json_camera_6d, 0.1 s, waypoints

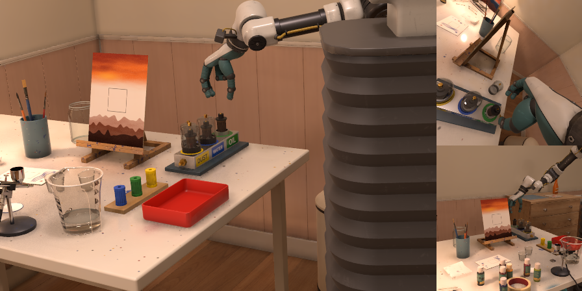R 4 -136 1889, 6 95 31, -76 -15 63, 50, tips 15 14 125, 24 79 125, 6 79 126, -10 40 66, -22 39 60. Base. Camera 1338, -6 -95 -31
{"arm": {"position": [0.004, -0.136, 1.889], "rotation": [-0.642, 0.274, -0.716, -0.764, -0.155, 0.626], "gripper": 0.050, "thumb": [0.015, 0.014, 0.125], "index": [0.024, 0.079, 0.125], "middle": [0.006, 0.079, 0.126], "ring": [-0.010, 0.040, 0.066], "little": [-0.022, 0.039, 0.060]}, "base": [0.000, 0.000, 0.000]}

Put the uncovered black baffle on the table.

{"arm": {"position": [0.006, -0.117, 1.895], "rotation": [-0.640, 0.272, -0.718, -0.766, -0.152, 0.625], "gripper": 0.027, "thumb": [0.015, 0.026, 0.125], "index": [0.024, 0.066, 0.125], "middle": [0.006, 0.066, 0.126], "ring": [-0.010, 0.040, 0.066], "little": [-0.021, 0.040, 0.060]}, "base": [0.000, 0.000, 0.001]}
